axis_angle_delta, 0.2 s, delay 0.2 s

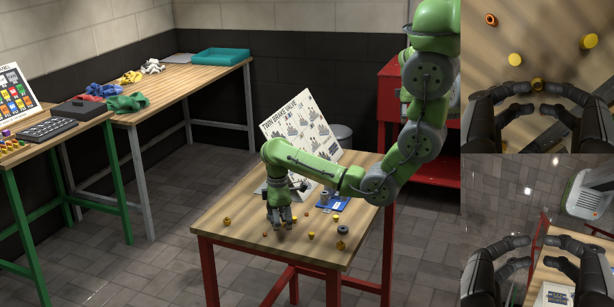R 266 -490 127, 0 0 -100, -29 96 0, 16, tips 19 -16 131, 18 16 131, -18 16 131, -18 -17 131. L 488 203 19, 0 0 -100, -63 78 0, 19, tips 18 18 130, 18 -17 131, -18 -11 128, -18 11 128. Base. Camera -116 1402 882, 49 -77 -41, -86 -50 -9

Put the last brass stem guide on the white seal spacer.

right position: -0.1 0.0 0.0; thumb: 0.0 0.0 0.0; index: 0.0 0.0 0.0; middle: 0.0 0.1 0.0; ring: 0.0 0.0 0.0
left position: -1.8 -8.2 4.4; rotation: 0.01 0.00 -1.00 12.6; gripper: 0.4; thumb: 0.0 -0.6 -0.2; index: 0.0 0.7 -0.2; middle: 0.0 0.3 -0.1; ring: 0.0 -0.3 -0.1
base: 0.0 0.0 0.0
